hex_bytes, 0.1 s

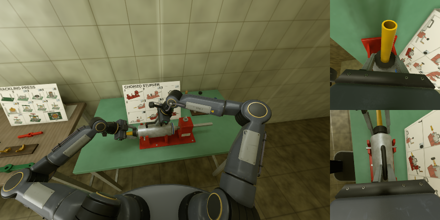R -50 555 427, -43 90 6, -14 -13 98, 13. L -197 631 406, 61 75 27, -13 -24 96, 55. Base. Head -2 46. Camera 732, 0 72 69, 100 0 0

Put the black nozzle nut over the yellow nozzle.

800800800800800800FF380180080175980688D957800800800800800
